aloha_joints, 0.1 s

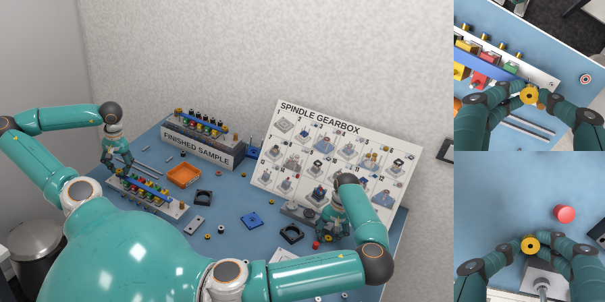R joints 115 84 -88 92 102 -82 -78, 547 -349 17, 1 0 -100, -35 94 0, 17, tips 0 -18 146, 12 16 147, -12 16 147. L joints 125 118 -84 134 -69 91 159, 338 359 90, 0 -1 -100, -43 90 -1, 15, tips 0 19 145, 12 -13 146, -12 -13 146. Torso joints 377. Base. Camera -378 -455 1014, 69 38 -62, 53 -85 7
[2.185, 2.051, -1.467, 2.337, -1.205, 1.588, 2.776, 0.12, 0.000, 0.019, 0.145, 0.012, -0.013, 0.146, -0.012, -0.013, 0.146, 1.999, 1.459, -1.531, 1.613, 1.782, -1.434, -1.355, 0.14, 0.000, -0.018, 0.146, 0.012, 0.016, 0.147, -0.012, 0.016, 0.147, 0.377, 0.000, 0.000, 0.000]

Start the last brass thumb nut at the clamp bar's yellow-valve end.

[2.185, 2.052, -1.467, 2.335, -1.207, 1.588, 2.774, 0.00, 0.000, 0.010, 0.142, 0.012, -0.007, 0.144, -0.012, -0.007, 0.143, 2.011, 1.459, -1.522, 1.606, 1.790, -1.455, -1.358, 0.01, 0.000, -0.008, 0.142, 0.012, 0.009, 0.144, -0.012, 0.010, 0.144, 0.377, 0.000, 0.000, 0.000]
